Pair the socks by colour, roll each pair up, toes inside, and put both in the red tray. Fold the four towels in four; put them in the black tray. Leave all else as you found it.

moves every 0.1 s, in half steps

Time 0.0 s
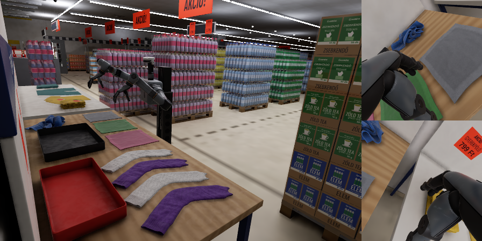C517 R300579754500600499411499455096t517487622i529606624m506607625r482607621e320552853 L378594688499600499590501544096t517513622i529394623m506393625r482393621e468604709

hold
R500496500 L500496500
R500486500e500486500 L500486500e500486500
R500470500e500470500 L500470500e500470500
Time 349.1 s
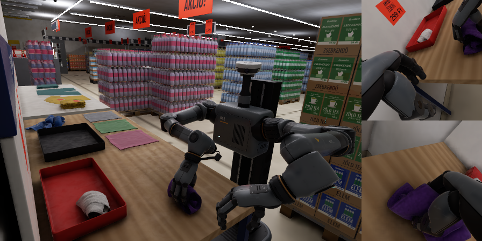C517 R509627421500600501444500417023t517528623i525567625m506569624r486564621e486588526 L538600364483598505595518476050t517487624i527420625m506420625r484420621e631562415

R500472500
R498470502498502502500
R498470502498502502500
R498470502498502502500
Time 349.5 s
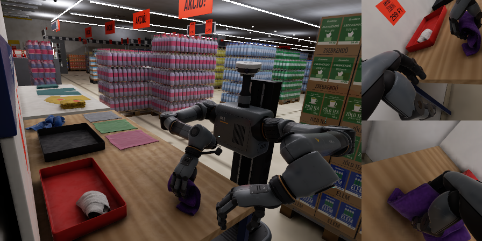C517 R508621421499600499443498418023t517528623i525567624m506569624r486563621e485586526 L538600364483598505595518476050t517487624i527420625m506420625r484420621e631562415

R496468501498502502500
R491464504497502504500 L500498502
R482460507497502504500
R471456510495504503500 L497494504
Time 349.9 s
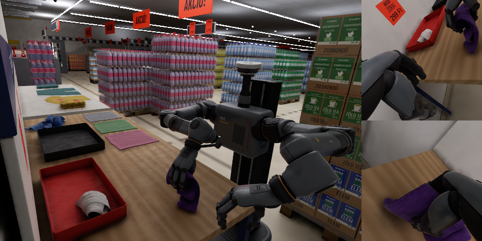C517 R506613422496600497442495419023t517528623i525567624m506569624r486563621e484583527 L538600364483598505595518476050t517487624i527420625m506420625r484420621e631562415

R462454515493504503500 L497494505
R451454519493506505500e480478527 L497492505
R447460520495506505500 L495492505
R447468520495504505500 L494492507
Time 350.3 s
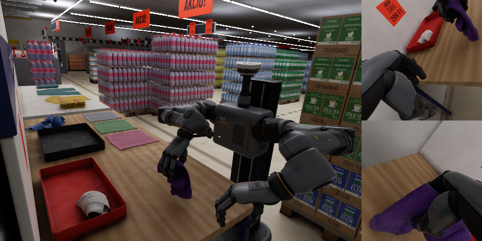C517 R496604425493599492439489422023t517528623i525567624m506569624r486563621e481579532 L538599365483598504595518476050t517487624i527420625m506420625r484420621e631562415

R445480519495504505500 L494492509
R443490519495506505500 L492492509
R441496520495506505500 L489492512
R436498522495504503500 L487490516
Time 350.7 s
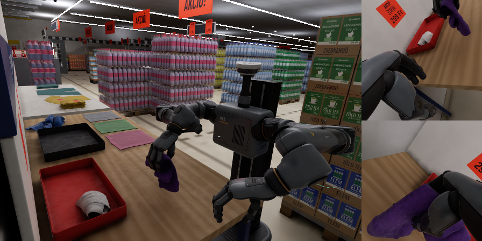C517 R483601429489599488436484424023t517528623i525567624m506569624r486563621e477579539 L536597367483598505595518476050t517487624i527420625m506420625r484420621e631562415

R430498522495504503500e484500538 L484490519500498500500
R426498523495504503500e484498536 L481490523
R423498525497506505500e486502536 L478490526500498502500
R421498525495506505500e491502535 L476490528500496502500e504492503
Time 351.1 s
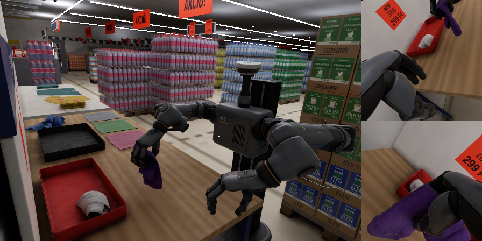C517 R467600434486598486434480427023t517528623i525567624m506569624r486563621e474579548 L532595372482598504596518477050t517487624i527420625m506420625r484420621e631561416

R419498524495504503500 L474490529
R417498524495504503500 L471488533502498502500
R416502523497506505500 L470492535502498502500
R416498519497506505500 L469490532500496502500
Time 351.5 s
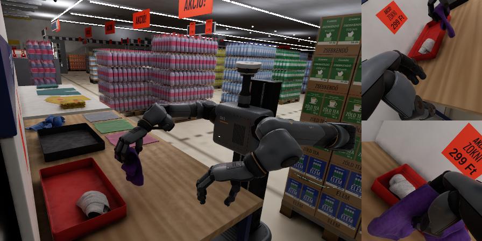C517 R449600439483597483432476430023t517528623i525567624m506569624r486563621e473580554 L525593379481598504596519479050t517487624i527420625m506420625r484420621e631560416

R421498518495504503500 L469492532
R425498515495504503500 L470492535500498502500
R426500513495504505500 L470492535502498502500
R431500510495504505500e498496502 L471494533502498502500
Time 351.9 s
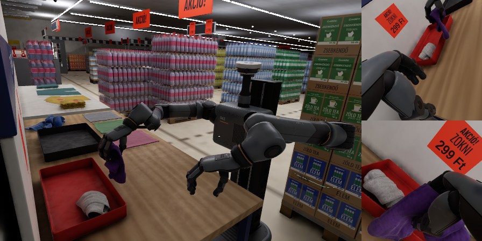C517 R432600442479596481431472433023t517528623i525567624m506569624r486563621e472581557 L519591386480598504596520482050t517487624i527420625m506420625r484420621e630559416

R436500505497506505500 L469494532500498502500
R438500502497506505500 L469494532500496502500
R441504498495504505500 L466494534
R437506497495504505500 L464494535502498502500
